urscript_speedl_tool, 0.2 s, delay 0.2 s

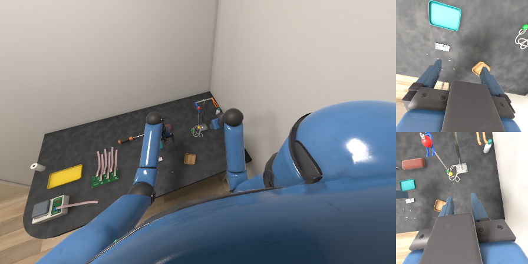R 99 619 440, -17 87 46, 94 0 35, 43. L -200 731 391, 0 100 0, 92 0 39, 94. Camera 913, 0 84 54, 100 0 0

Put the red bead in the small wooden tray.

speedl(in_tool([0.208, -0.081, 0.029, -0.02, 0.05, 0.00]), a=5) # right
rq_move(139) # right
speedl(in_tool([0.000, 0.000, 0.000, 0.00, 0.00, 0.00]), a=5) # left
rq_move(0) # left
